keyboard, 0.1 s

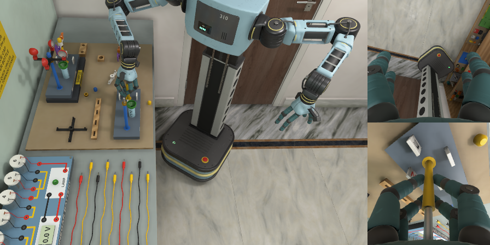R -177 1044 964, -11 97 -21, 90 1 -43, 8, tips 19 -12 131, 19 13 131, -19 5 130, -19 -6 130. L 531 945 765, 0 100 0, -95 0 -33, 112, tips 19 66 131, 19 -66 131, -19 -66 131, -19 66 131. Base. Camera 1139, 7 79 61, 100 -8 0

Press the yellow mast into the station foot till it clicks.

R> x8
